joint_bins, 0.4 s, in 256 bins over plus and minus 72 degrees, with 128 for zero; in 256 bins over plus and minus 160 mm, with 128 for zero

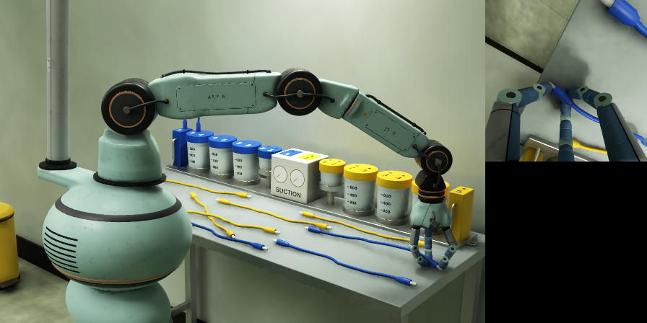R joints 49 76 43 2 56 -141, 434 -536 16, 0 -5 -100, -1 100 -5, 24, tips 0 -34 146, 11 6 146, -12 6 146. Torso joints 315. Base. Camera -990 -1172 676, 73 63 -27, 65 -76 0

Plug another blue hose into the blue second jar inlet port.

119 110 173 79 80 177 41 128 128 128 131 130 129 127 130 130 128 128 128 128
